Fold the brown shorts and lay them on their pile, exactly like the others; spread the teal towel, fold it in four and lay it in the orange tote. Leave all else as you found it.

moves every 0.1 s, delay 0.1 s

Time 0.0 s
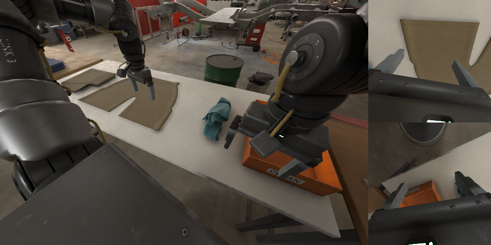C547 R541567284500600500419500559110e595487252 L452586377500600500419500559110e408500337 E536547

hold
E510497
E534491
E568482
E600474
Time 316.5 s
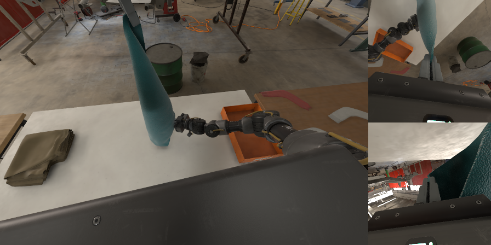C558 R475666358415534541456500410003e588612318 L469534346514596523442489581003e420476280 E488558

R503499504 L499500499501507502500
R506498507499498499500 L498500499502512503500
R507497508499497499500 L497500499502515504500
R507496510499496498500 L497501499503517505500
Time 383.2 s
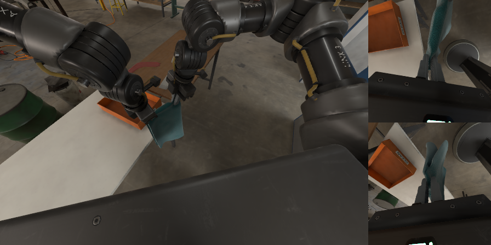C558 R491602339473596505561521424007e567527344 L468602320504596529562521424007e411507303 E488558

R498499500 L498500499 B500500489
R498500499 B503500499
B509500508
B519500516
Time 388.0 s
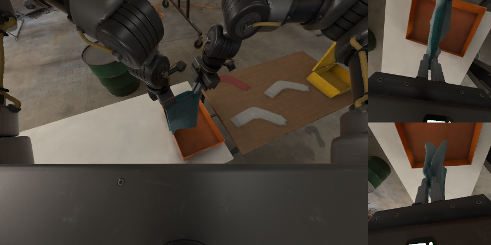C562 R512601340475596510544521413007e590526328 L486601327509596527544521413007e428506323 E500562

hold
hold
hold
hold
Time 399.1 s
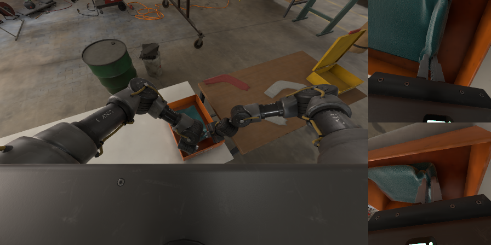C562 R536682323472594520537530412007e612585314 L509682311507593535538530412007e462587321 E500562

R501508497 L501508497498500499500e490512497
R501505499499500499500
L500502499
R500500500
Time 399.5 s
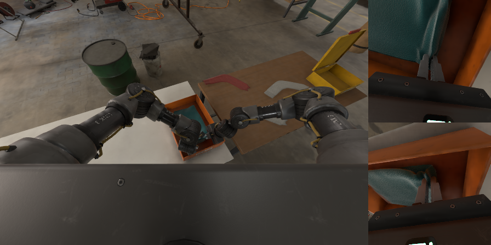C562 R537685322473594518538528412007e611587314 L510685310508594533538528412007e459591320 E500562

hold
hold
R500500499498500499518 L500500499497500499518
R501500499495500498531 L500500498495500498531
R501500499493500497500 L500500498493500497500
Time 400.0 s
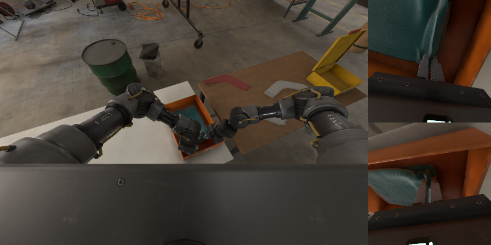C562 R537685322473595518538527411007e611586314 L510685310509594532538527411012e458591320 E500562

R500499498493500497525 L501500498493500497515
R501499497493500497500 L501499497494500497500
R502500495494500497500 L502499495494500497500
R503500494494500497500 L503499494494500497500
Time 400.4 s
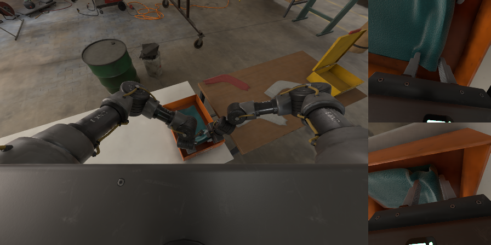C562 R538685321477597509539517409042e608585316 L510685309512596524539517409041e454590321 E500562

R503499494494500497500 L503500494494500497500
R501499496 L502500496496500498500
R500500498
hold
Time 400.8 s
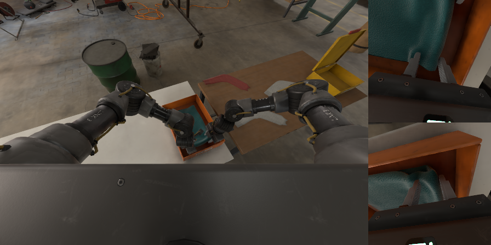C562 R538685319481598502539509408042e605583318 L511685307516597517539509409041e450590322 E500562

hold
hold
hold
hold
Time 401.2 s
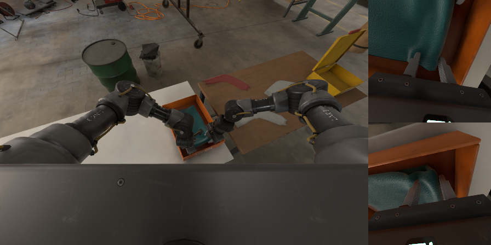C562 R538685319481598501539509408042e605584318 L511685307516597516539509408041e450590322 E500562

R499500500 L499500500
L499501500
hold
hold
hold
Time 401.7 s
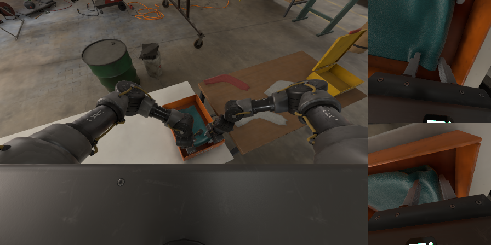C562 R538685319481598501539509408042e605584318 L511685307516597516539509408041e450591322 E500562

R500493499499500500500 L500493499
R500485498 L500484498499500500503
R500475499 L501474499
R500468499500500500506 L501467500499500500504
R499464503e502473508 L499464502501500500500
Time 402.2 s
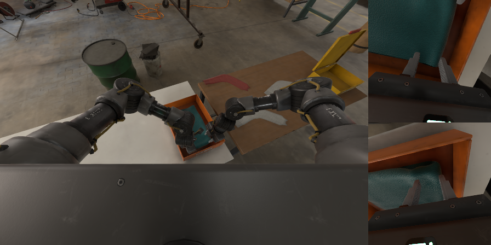C562 R538681318481598501539508408042e606580319 L511681307516597516539508408044e450587323 E500562

R498464505501500500511e501471509 L498464505502500501506
R497466507502500500500 L496467507502499501500
R496470508502500500507 L495470508501497501507e505469509
R496472510502500500500 L493472508501495500500e502469508
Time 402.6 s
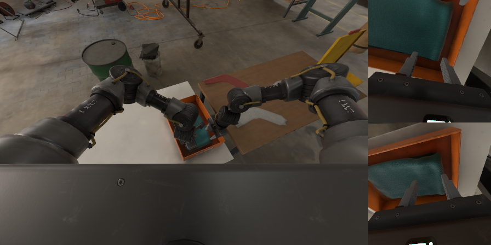C562 R538666320480598502539510409053e607570322 L510666308515597517540510409054e451577327 E500562

R496474509501500499508 L491474507500494500508e500466508
R496475510501500499500 L486475505500493500500e499464507
R495476511502500499508 L482476505500493500507e497461506
R495477512 L478477504500493500500e491466505
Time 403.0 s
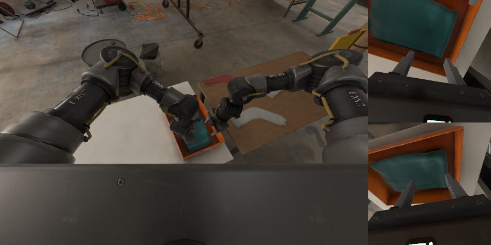C562 R536655324481598505539512409068e605562325 L507655311514597519547511412069e451563331 E500562

R495477513502500499507 L476477504500493500508e485473504
R495479514 L472479502500493500500
R495479515502500499508 L469480502500493500507e479476504
R494480516502500499500 L466481502500493500500e476475502
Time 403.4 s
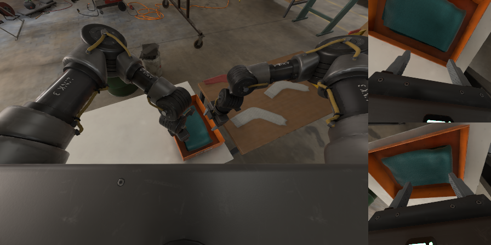C562 R535647328482598507539514409083e603554326 L499647312513597521554511417084e446552332 E500562

R494482515502500499507 L463482502500493500508e472477501
R494484517502500499500 L460484501500493500500e466482500
R493485518502500499508 L457486501500493500508e461484498
R493488519 L454488501500493500500
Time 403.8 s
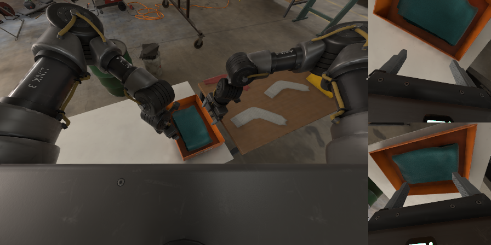C562 R532639335483598510539516409098e600548328 L482639313511597522563511423099e434543333 E500562

R493490519501500499504 L453490500500493500503
R494492517502500499500 L461492501500494500500
R495495512 L470496500499495500500
R498498506 L484498500
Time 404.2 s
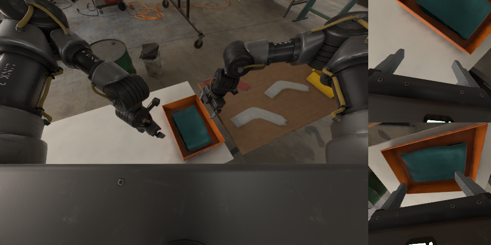C562 R530634343485598512540517410110e597544329 L465634313509597523570510429109e417539330 E500562

L495499499
hold
L501500500
R500500500
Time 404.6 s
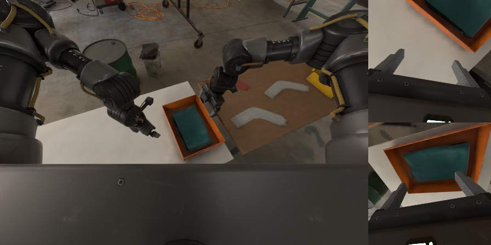C562 R529634344485598512540517410110e596544329 L461634313509597523572510431109e411538329 E500562

hold
hold
hold
hold
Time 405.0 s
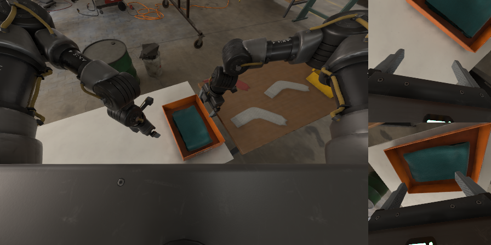C562 R529634344485598512540517410110e596544329 L461634313509597523572510431109e411538329 E500562

hold
hold
hold
hold
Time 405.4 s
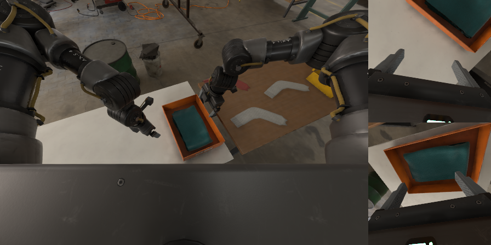C562 R529634344485598512540517410110e596544329 L461634313508597523572510431109e411538329 E500562

hold
hold
hold
hold
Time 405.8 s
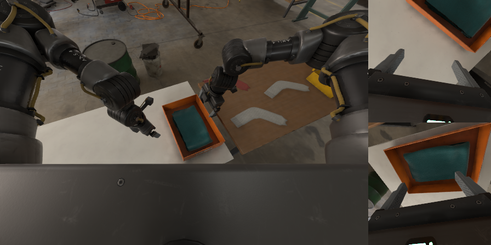C562 R529634344485598512540517410110e596544329 L461634313508597523572510431109e411538329 E500562

done
